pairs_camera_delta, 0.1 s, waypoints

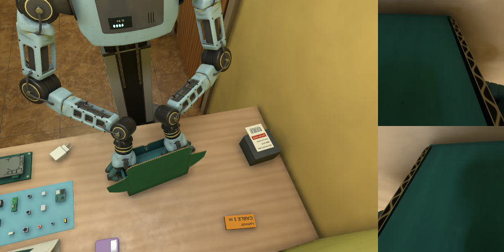R -245 203 907, -13 88 46, 91 -8 41, 4, tips 19 -10 108, 19 11 104, -19 12 105, -19 -9 110. L -34 135 975, 19 78 60, 89 -39 23, 9, tips 19 12 107, 19 -13 106, -19 -14 106, -19 11 108. Base. Camera 915, 11 -50 -86

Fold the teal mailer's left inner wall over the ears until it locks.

R: position x=+3 y=+1 z=+0 rotation rx=+0.3 ry=+0.1 rz=-0.4 grip=-4 thumb thumb_x=+0 thumb_y=+3 thumb_z=-2 index index_x=+0 index_y=-4 index_z=-2 middle middle_x=+0 middle_y=-5 middle_z=-4 ring ring_x=+0 ring_y=+7 ring_z=-5 | L: position x=+0 y=+1 z=+0 rotation rx=+0.1 ry=+0.0 rz=+0.0 grip=+1 thumb thumb_x=+0 thumb_y=-2 thumb_z=+0 index index_x=+0 index_y=+0 index_z=+1 middle middle_x=+0 middle_y=+0 middle_z=+0 ring ring_x=+0 ring_y=-4 ring_z=-2 | base forward=+0 left=+0 turn_left=+0.0
